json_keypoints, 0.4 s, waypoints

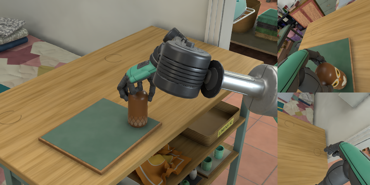R 595 16 354, 0 0 -100, 100 0 0, 96, tips 15 -12 123, 21 106 124, 4 106 125, -13 107 122, -28 104 102. L 464 409 110, 1 -1 -100, -55 -84 1, 53, tips 15 -14 124, 24 -82 125, 6 -82 125, -10 -42 56, -22 -42 51. Camera -471 880 753, 77 -39 -52, -44 -90 3
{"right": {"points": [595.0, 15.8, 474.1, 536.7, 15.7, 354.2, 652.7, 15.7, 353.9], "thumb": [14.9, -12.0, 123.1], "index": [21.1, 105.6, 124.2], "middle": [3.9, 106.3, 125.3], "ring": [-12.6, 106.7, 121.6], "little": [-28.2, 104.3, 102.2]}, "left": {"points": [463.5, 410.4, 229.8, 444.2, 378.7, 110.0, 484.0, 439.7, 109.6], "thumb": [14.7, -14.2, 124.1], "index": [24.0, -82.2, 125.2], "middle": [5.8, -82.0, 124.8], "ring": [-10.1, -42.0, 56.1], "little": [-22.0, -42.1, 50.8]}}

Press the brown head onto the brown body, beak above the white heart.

{"right": {"points": [594.1, 15.4, 475.0, 536.0, 15.4, 355.1, 652.0, 15.4, 354.9]}, "left": {"points": [462.4, 409.8, 236.9, 447.3, 384.5, 117.0, 479.1, 433.1, 116.8], "thumb": [19.1, -55.7, 111.3], "index": [22.0, -60.1, 121.5], "middle": [5.6, -61.5, 119.9], "ring": [-10.5, -41.5, 56.7], "little": [-21.6, -42.2, 50.7]}}
